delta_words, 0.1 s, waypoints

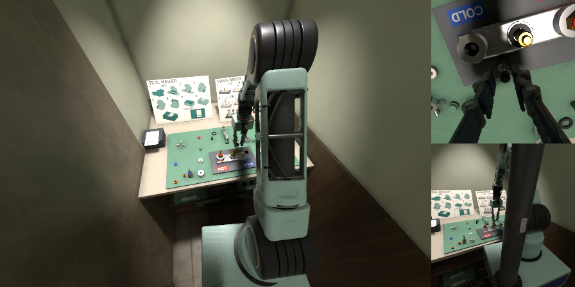R 130 607 535, 0 100 0, -98 0 -19, 26. Base. Camera 712, 0 75 66, 100 0 0

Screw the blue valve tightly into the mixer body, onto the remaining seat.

R up 20 tipaway 0 open 8
